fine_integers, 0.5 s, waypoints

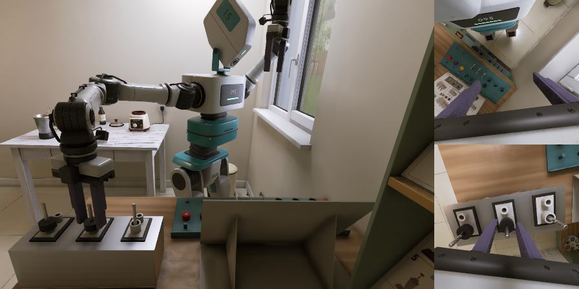R 216 -733 168, 0 0 -100, 93 36 0, 46. L 320 40 546, 0 0 -100, 0 100 0, 128. Base. Camera 720 -933 539, -54 78 -33, 81 59 5
21576,-73340,16759,17824,25860,64,4553,31960,3999,54575,13,-31412,-3,12800,0,0,0

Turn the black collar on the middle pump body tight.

21649,-73329,16746,1936,31356,21,4553,31972,4003,54566,16,-31409,-3,12800,-24,0,-5
